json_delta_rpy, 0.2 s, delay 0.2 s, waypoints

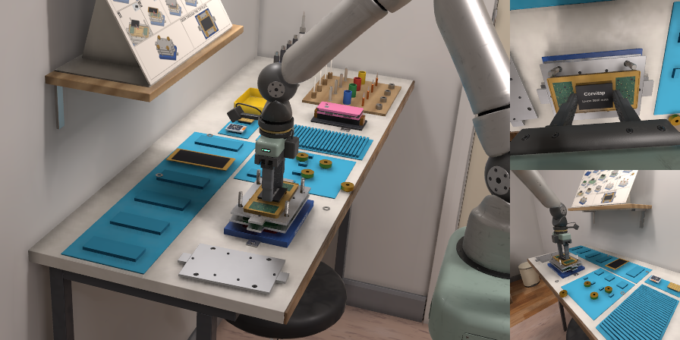R 499 -80 71, -1 -1 -100, 1 -100 1, 58. Camera 67 1387 839, 28 -86 -43, -94 -33 5

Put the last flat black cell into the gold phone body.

{"arm": {"position": {"x": 1.9, "y": 0.7, "z": -6.0}, "rotation": {"roll": -0.2, "pitch": 0.3, "yaw": 0.0}, "grip": 0.47}}
